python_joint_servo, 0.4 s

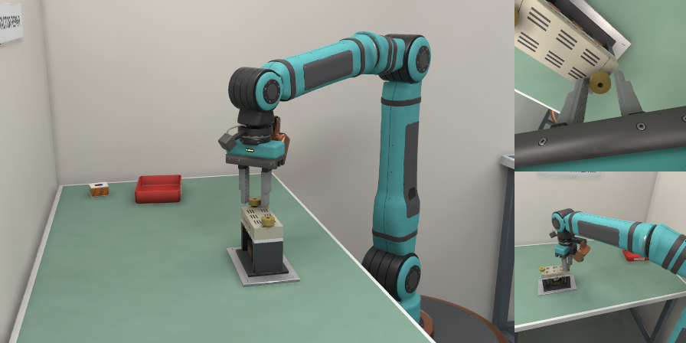R joints -39 -5 102 0 82 163, 491 342 982, 1 0 -100, 83 -56 1, 35. Camera 649 1530 1359, -13 -96 -26, -99 14 0
arm.servo_j([-0.674, -0.081, 1.786, -0.006, 1.431, 2.836])
arm.gripper.move(0.035)

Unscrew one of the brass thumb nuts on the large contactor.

arm.servo_j([-0.673, -0.080, 1.786, -0.003, 1.431, 2.195])
arm.gripper.move(0.000)
